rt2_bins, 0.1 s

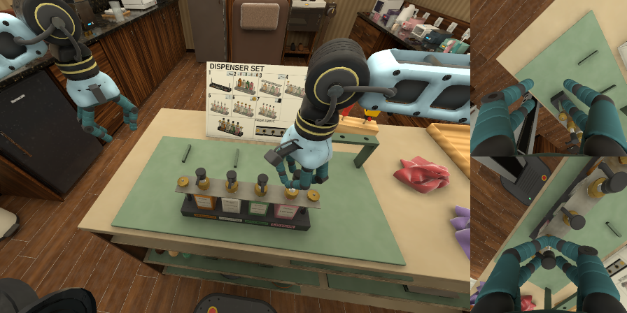R 372 -83 226, 0 0 -100, 76 65 0, 0, tips 18 -5 129, 19 5 128, -19 17 130, -19 -17 130. L 445 348 258, 0 -1 -100, 78 -62 1, 43, tips 19 30 131, 19 -30 131, -19 -30 131, -19 30 131. Base. Camera 132 11 546, 66 9 -74, 13 -99 0

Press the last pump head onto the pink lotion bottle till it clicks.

0 128 128 125 128 128 128 255 128 128 128 128 128 128 128 128 128 128 128 128 128 128 128 128 128 128 156 128 128 128 128 128 128 128 128 128 128 128 128 128 128 128
